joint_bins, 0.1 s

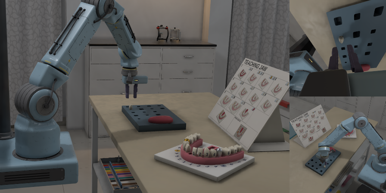R joints -26 33 19 102 -28 55 -53, 447 325 90, -1 1 -100, 100 1 -1, 22. Torso joints 522. Base. Camera 41 -1372 494, 26 94 -23, 96 -26 3

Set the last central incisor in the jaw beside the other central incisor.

127 128 127 128 127 127 130 79 128 128 128 128
